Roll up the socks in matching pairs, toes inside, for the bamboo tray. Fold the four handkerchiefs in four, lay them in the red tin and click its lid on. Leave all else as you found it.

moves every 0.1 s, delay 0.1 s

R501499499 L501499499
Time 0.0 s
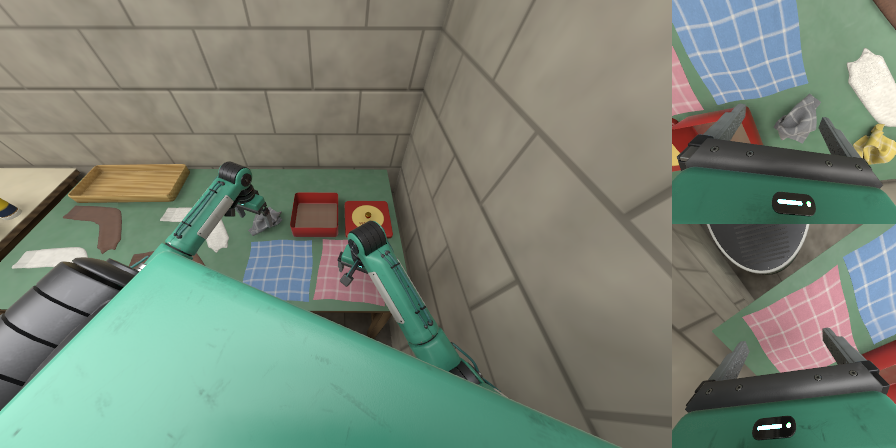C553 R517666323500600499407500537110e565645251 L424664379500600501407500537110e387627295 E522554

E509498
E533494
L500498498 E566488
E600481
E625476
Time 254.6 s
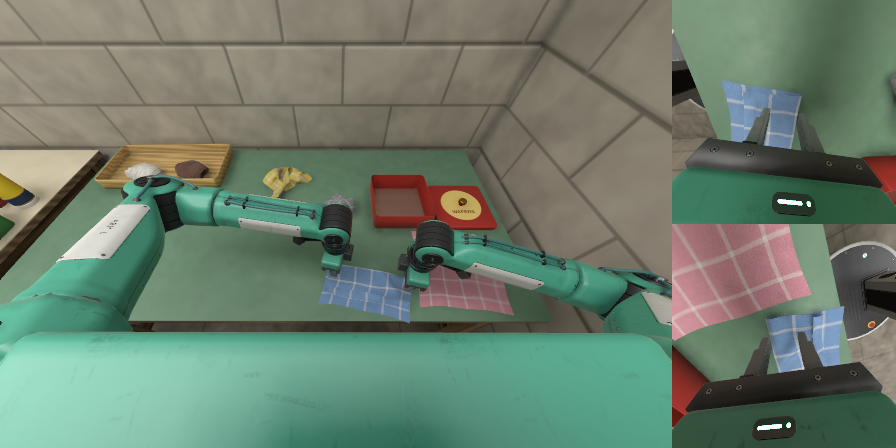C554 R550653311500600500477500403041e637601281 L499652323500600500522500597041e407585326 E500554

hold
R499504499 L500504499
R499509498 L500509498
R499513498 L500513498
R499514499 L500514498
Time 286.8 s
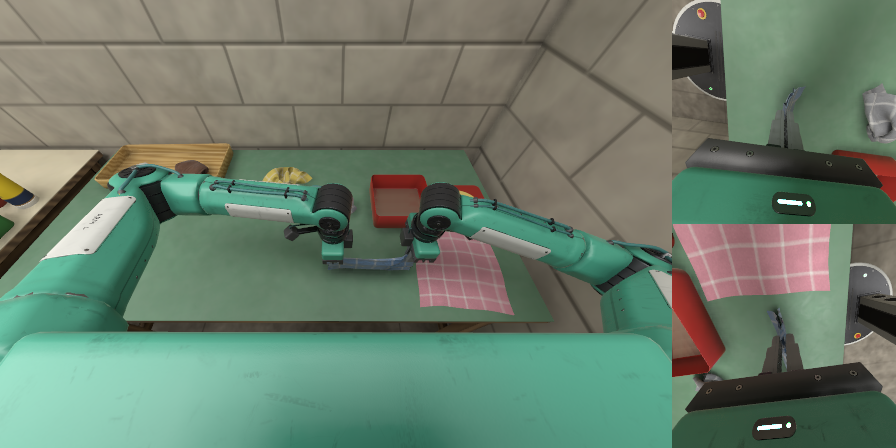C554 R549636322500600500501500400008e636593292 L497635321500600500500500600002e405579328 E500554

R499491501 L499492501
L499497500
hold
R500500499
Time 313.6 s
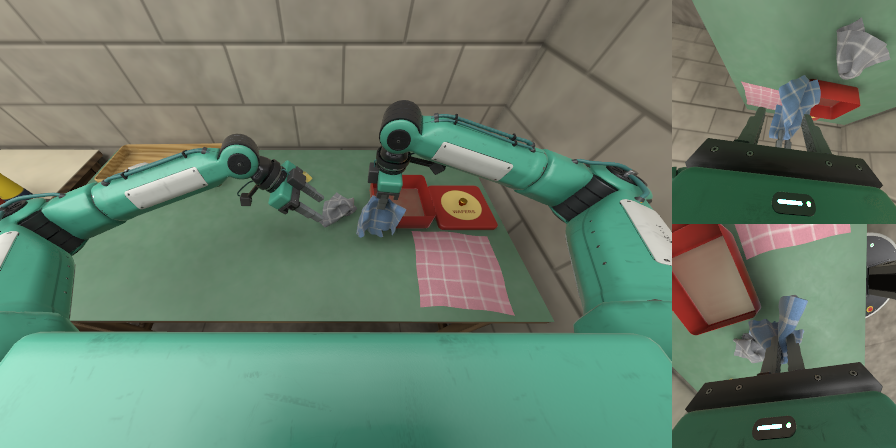C554 R528610346500600500490500400010e615572320 L490606342569573501499500600054e369580304 E500554

R492499491500494501500 L506495500500500499500
R495499494500495500500 L505496499500500499500
R498499496
R499499498500499500500
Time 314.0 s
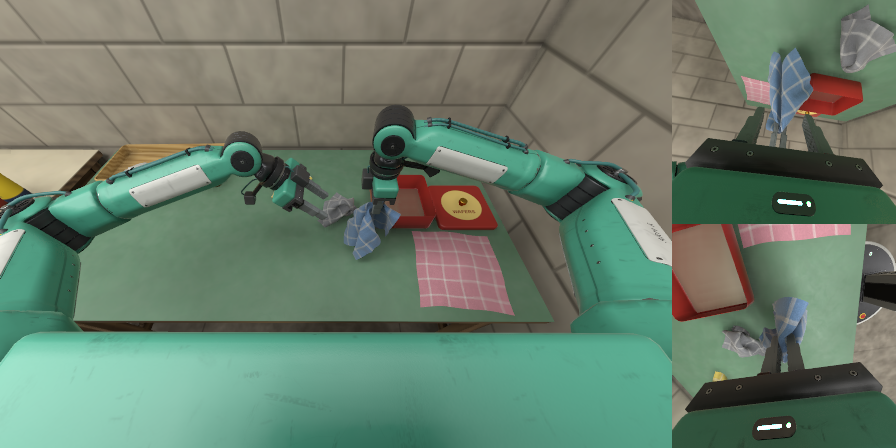C554 R524611343500600500500500400010e613572321 L492605342570571500499500600057e370580305 E500554

hold
hold
hold
hold
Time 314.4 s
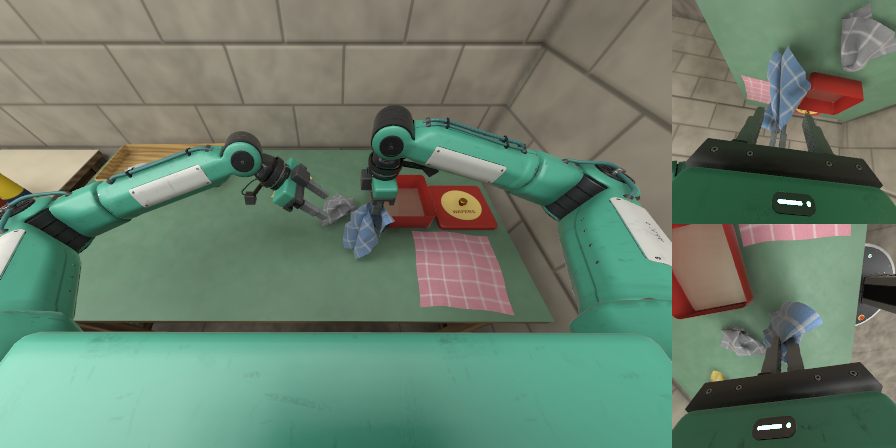C554 R524611342500600500501500400009e613572321 L493604342571571500499500600057e370580305 E500554

hold
hold
hold
hold
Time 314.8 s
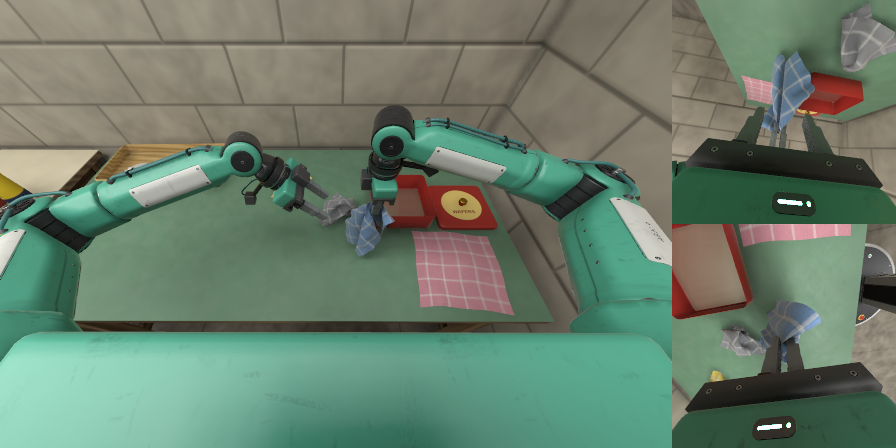C554 R524611342500600500501500400009e613572321 L493604342571571500499500600057e370580305 E500554

hold
hold
hold
hold
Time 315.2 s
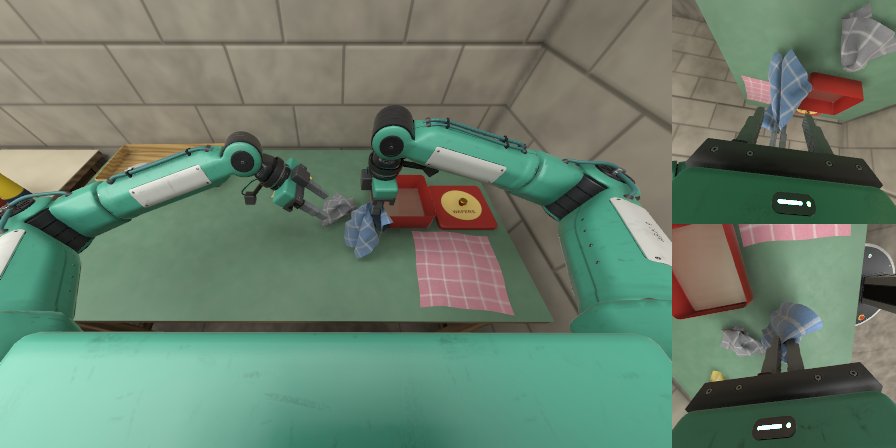C554 R524611342500600500501500400009e613572321 L493604342571571500499500600057e370580305 E500554

hold
hold
hold
hold
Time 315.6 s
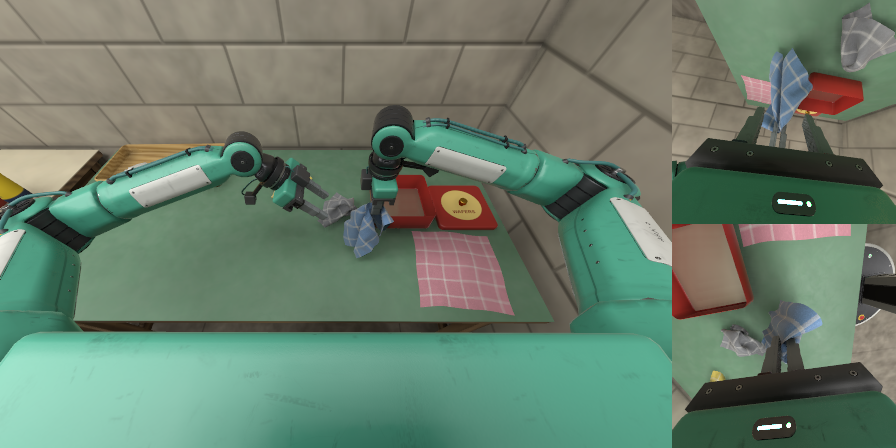C554 R524611342500600500501500400009e613572321 L493604342571571500499500600057e370580305 E500554

hold
hold
hold
hold
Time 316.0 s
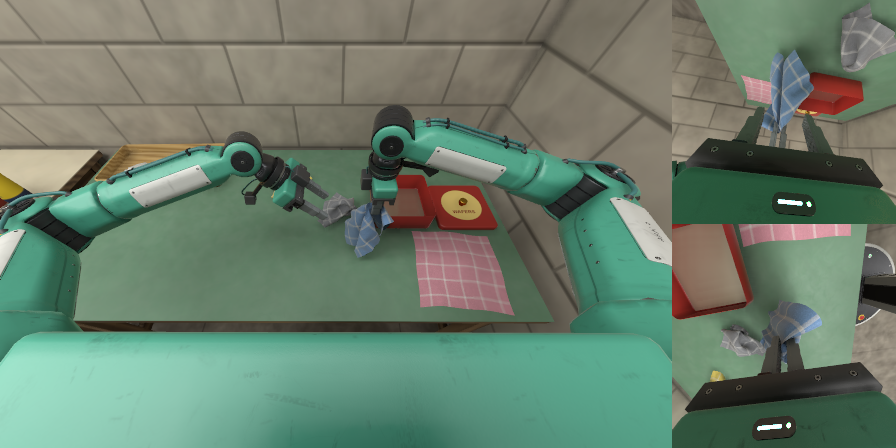C554 R524611342500600500501500400009e613572321 L493604342571571500499500600057e370580305 E500554

hold
hold
hold
hold
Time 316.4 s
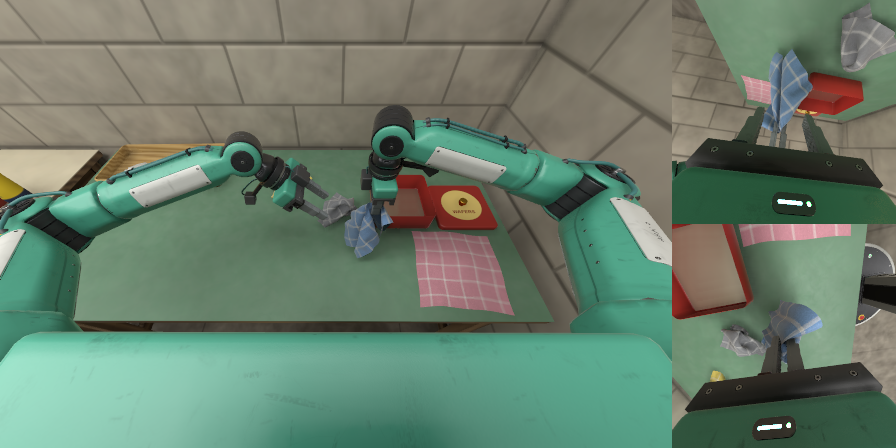C554 R524611342500600500501500400009e613572321 L493604342571571500499500600057e370580305 E500554

hold
hold
hold
hold
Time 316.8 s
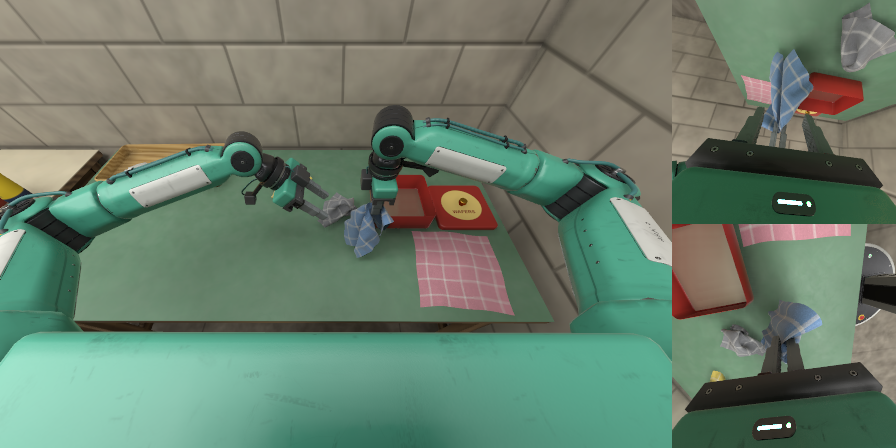C554 R524611342500600500501500400009e613572321 L493604342571571500499500600057e370580305 E500554

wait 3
R492499497e495498504 L491499498500500501497
R483499494 L480498498500500502500
R474498492e479495513 L469498497500500504500
R468497491e475486516 L463499497500500505500
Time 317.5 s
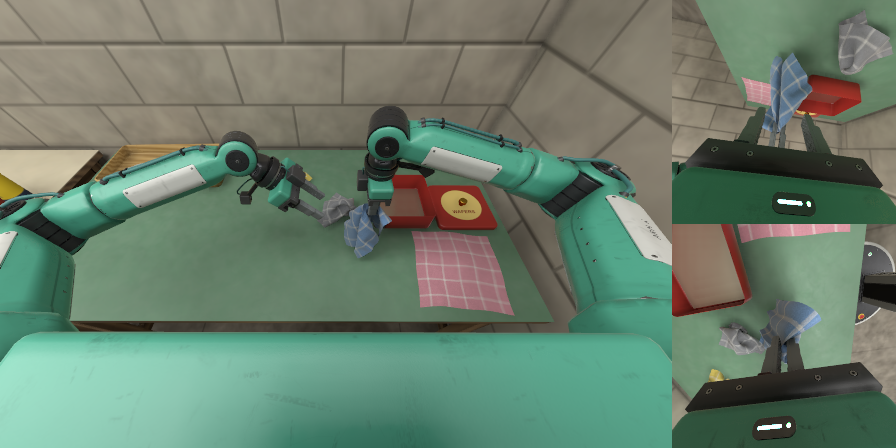C554 R520611342500600500501500400009e610572323 L488604342570572500499500600054e367579303 E500554

R464496490e470486517 L458499497500500505500
R461497488 L454498497500500506500
R459498487 L452498497500500507500
R458497488 L450498497500500508497
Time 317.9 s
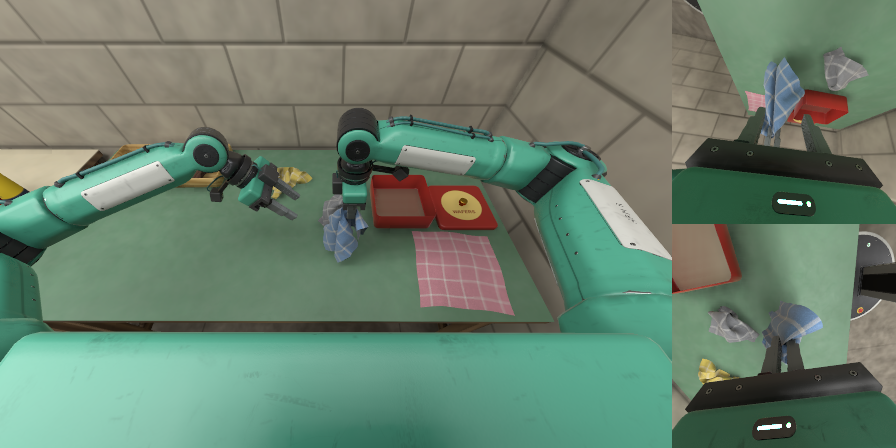C554 R506610338500600500501500400009e598568330 L472604341564577500499500600054e358574293 E500554

R459497489 L450499497500500508500e479483472
R463497489 L453499497500500508500
R468497489 L457499497500500509500
R474498491 L462499497500500509500
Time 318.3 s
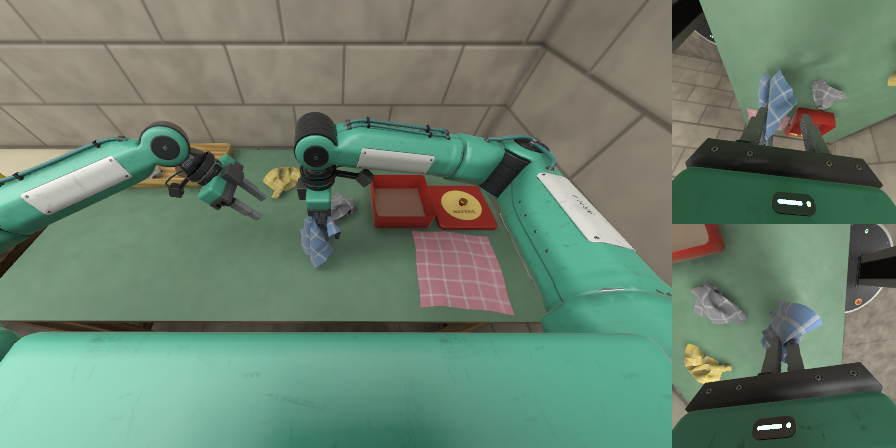C554 R489609333500600500501500400009e581568335 L450604340555583501499500600051e350568281 E500554

R482498493 L468499498500500509500
R489499495 L475500499500500509500
R497501496 L481501499501503509500
R503504498 L485503499501505509497
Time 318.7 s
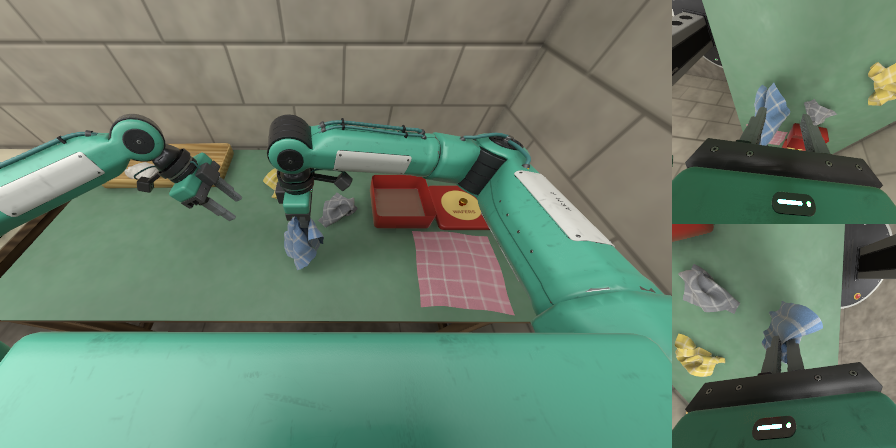C554 R480608330500600500501500400009e572568336 L436604339544590501499500600051e346564275 E500554

R509509499 L487505499501507509500
R512513498 L488507499502508510500
R515517498 L488509499502508510500
R518520498 L489511498502508511500
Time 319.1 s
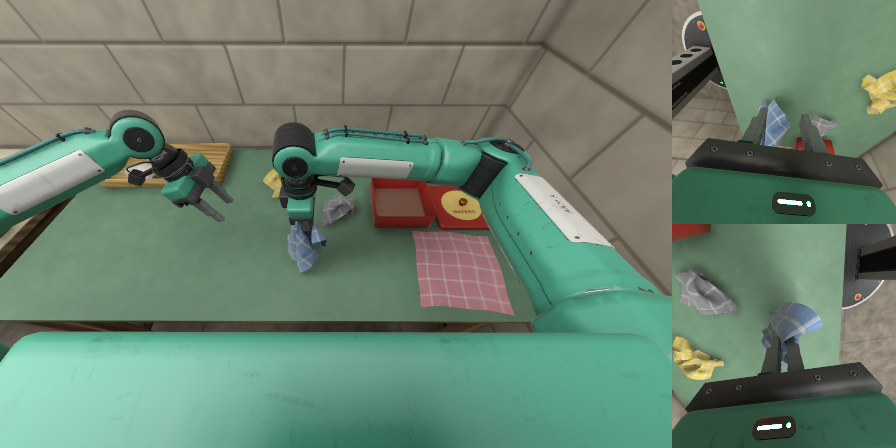C554 R482612330500600500501500400009e575570335 L430606339532595499508499600048e347564275 E500554

R520522499 L490512498502508511500
R521523499 L491512499502509511500
R521523498e521509493 L492512499502509511500
R522523498501501500500 L493511499502508511497
